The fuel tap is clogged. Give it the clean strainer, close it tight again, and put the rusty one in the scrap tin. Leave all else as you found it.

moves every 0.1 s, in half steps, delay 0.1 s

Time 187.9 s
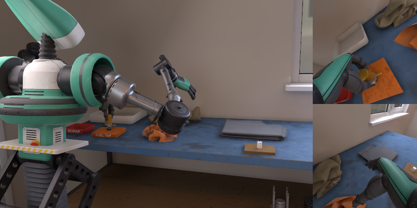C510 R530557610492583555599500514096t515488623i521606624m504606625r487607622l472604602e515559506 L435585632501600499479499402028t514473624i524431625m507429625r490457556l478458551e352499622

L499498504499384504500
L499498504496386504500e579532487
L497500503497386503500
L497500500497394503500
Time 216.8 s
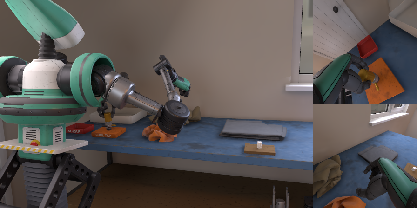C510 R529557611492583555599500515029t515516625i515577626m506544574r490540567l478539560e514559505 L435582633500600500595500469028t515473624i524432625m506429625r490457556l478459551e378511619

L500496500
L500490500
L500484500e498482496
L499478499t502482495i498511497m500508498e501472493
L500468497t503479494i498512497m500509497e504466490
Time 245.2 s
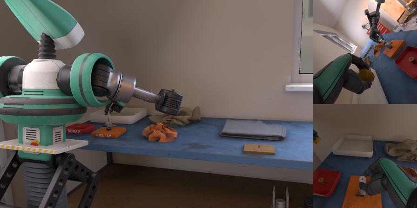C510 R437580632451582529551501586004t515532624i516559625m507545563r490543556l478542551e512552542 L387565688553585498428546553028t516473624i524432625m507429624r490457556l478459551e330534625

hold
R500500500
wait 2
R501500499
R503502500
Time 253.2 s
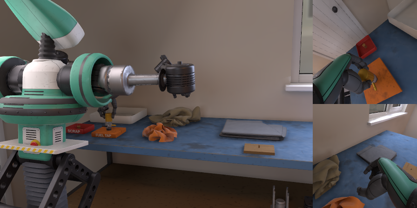C510 R531557609493583555599500513026t515518624i515575625m506543574r490540566l479539560e521523494 L436583634500600500595500469028t515473624i524432626m506429624r490457556l478459551e380509617

L497506497500518500500
L497506497500540500500
L497504497501572499500
L497502497503598497500e454462511
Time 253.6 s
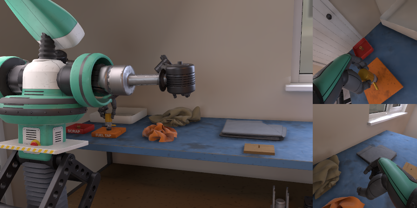C510 R531557609493583555599500513026t515518624i515575625m506543574r490540566l479539560e521523494 L435583634500600500588500452027t514473624i524432625m506429624r490457556l478459551e379508618

L499500499503610497500
L496500502501614499500e419482522
L494498503503614500500
L494498503504612498500
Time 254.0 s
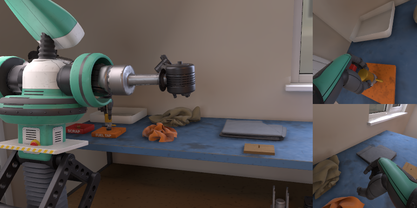C510 R531557608493583556599500513026t515518624i515575625m506543574r490540566l479539560e521523494 L435584633500600500527500404027t514473624i524433625m506429624r490457556l478459551e366502621

L496498504504612496500e398488508
L496496507503614497500i498511497m501506499
L496494507503614497500e402502498
L495494509504610496500e418504494
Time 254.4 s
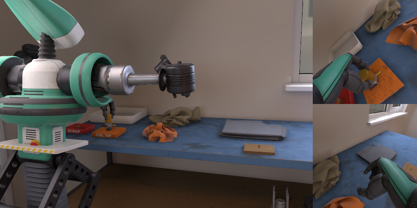C510 R531557608493583556599500513026t515518624i515575625m506543574r490540566l479539560e521523494 L435584632499600499448499414028t517475624i523433625m507431624r490457556l478459551e346501623

L496494510504592496500t499473490e442496492
L497492511503574497500e467498494
L499492513503566497500e479500496
L500492514504562496500t497474491i498514496e477524503
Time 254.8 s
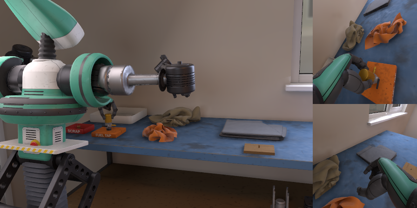C510 R531557608493583556599500513026t515518624i515575625m506543574r490540566l479539560e521523494 L434585632499600499407499462028t518474624i523432626m507430625r490457556l478459551e335500622

L500492517504562496500e479550510
L499492518503562497500
L499494518503564497500
L502494518504576498500
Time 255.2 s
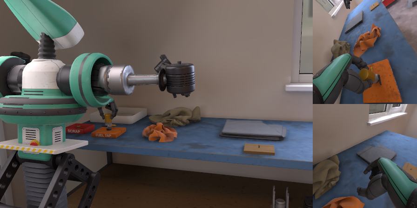C510 R531557608493583556599500513026t515518624i515575625m506543574r490540566l479539560e521523494 L434585632499600500400499502028t519473624i524431626m507430625r490457556l478459551e331509624

L502494518503590500500t495475491m500508497e537558513
L502496518501600499500e563546512
L503496517501606499500t494477492i497517495m500510497e587536510
L505498513501610499500e603526504
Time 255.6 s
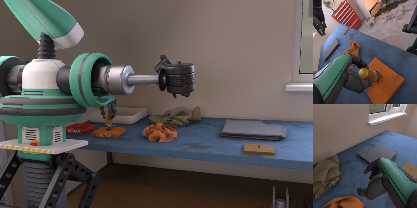C510 R531557608493583556599500513026t515518624i515575625m506543574r490540566l479539560e521523494 L434584632499600500427499568028t519471624i524429626m508427625r490457556l478459551e338521626

L506498511501612499500t494479492i497519494m499512496e614514495
L505500510504612498500e617506487
L506500508504614498500e615500477
L506500506503614500500e608496470
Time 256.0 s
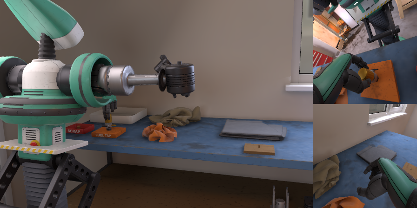C510 R531557609493583556599500513026t515518624i515575625m506543574r490540566l479539560e521523494 L434584633501600500499500600027t514470623i524430626m507426625r490457556l478459551e359525626

L506502503504612501500e595494469
L506502500504596501500t501479493i497516496m500514496
L506500500503572500500
L503500500503542500500
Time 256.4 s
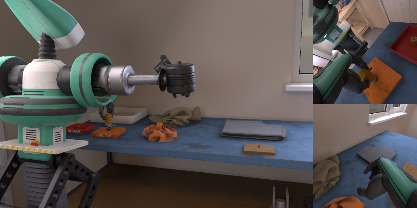C510 R531557609493583555599500513026t515518624i515575625m506543574r490540566l479539560e521523494 L434584634500600500561500579027t512471623i524431625m508427625r490457556l478459551e377524621

Lt503477492i498514496m499512497
hold
L503502500500500500500
Lt505477492
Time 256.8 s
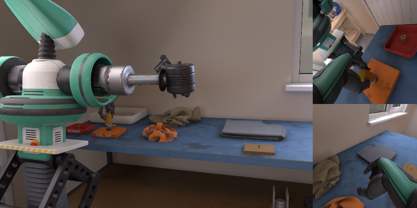C510 R531557609493583555599500513026t515518624i515575625m506543574r490540566l479539560e521523494 L434584634500600500575500566027t512472624i524432625m507427625r490457556l478459551e379524620

Lt504479493i498512497m499511497
L503500500t502490498i499505499m500505499
L503500500501498499500t499500500i500499500m501500500
L503500500501494499500t499501500m500499500
L501500501500490500500t500502500i500499500m500499500
L501500501499476499500t500502500i500499500m500498500e496498504
